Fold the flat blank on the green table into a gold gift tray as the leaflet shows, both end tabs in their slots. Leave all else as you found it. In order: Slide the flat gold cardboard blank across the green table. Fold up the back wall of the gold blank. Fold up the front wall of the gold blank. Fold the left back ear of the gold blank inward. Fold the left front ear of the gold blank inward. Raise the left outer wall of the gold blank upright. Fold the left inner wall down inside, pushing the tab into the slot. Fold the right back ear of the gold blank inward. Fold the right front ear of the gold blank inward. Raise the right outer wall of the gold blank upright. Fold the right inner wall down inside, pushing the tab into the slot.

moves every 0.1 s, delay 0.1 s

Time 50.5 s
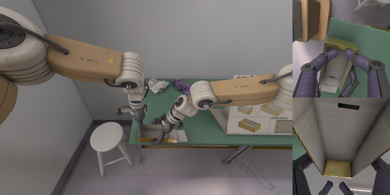C538 R509614319450586503505506400072t500454646i500543647e590529296 L493600320503600500487501599014t500516646i500485646e447509290

Rt500505500 L499508498501511500500i500499500
Ri500492500 L499509499
Ri500492499 L499507499
hold
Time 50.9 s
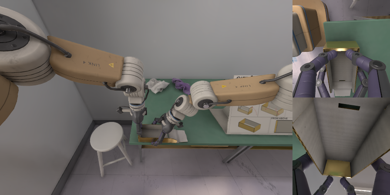C538 R509614320450587502505506400072t500454646i500543647e589529296 L493603320503600501501499600015t500516645i500485646e447510291

Lt500498500i500504499
Lt500494498i500511497
Rt500504500i500494500 Lt500490496i500516494
Rt500502500i500497500 L499500497499500498500t500499500i500505498
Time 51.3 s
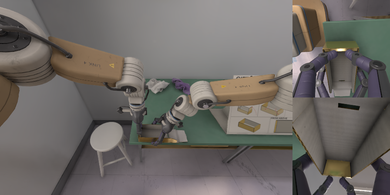C538 R508614320450586502505505400072t500454646i500543646e589529296 L493603321503600501501499600007t500514644i500490644e447510291

Rt500499500i500501500 L499491496499500496500t500523505i500475505
R499496499t500497500i500502500 L501485497499500492500t500538505i500452506e483493500
R500494498t500495500i500504500 L504484498499500489500t500543501i500450503
R512488499498502501500t500487500i500514500 L510489498500499486500t500528498
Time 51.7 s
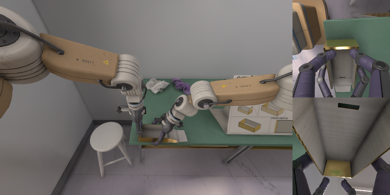C538 R508613319450586503505506400076t500452646i500544646e590528295 L494600320510599500502500600059t500540648i500464649e440508291

R530480500495505502500t500490500 L517494499500499483500
R542479499495505502500 L524499499500500482500
R544482498497502503500 L529503499499500483500i500498499
R543487496499500504500e538496478 L528507498499500483500
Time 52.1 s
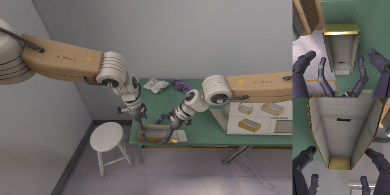C538 R521606319448585501499501400099t500442646i500557647e604525289 L502598320533594500501500600103t500560646i500441647e432513294

R542491496500500505500 L523509498500500484500
R530494497500500504500 L513507499500500489500
R513497498 L505502499500500495500
hold
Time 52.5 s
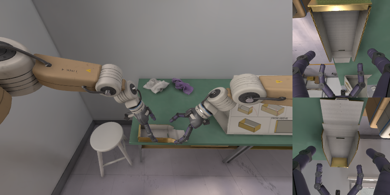C538 R535603319442582501499500400100t500442646i500558646e615526282 L511601319549587499501500600104t500560646i500440647e428520297

hold
hold
hold
L499510498t500491500i500508500
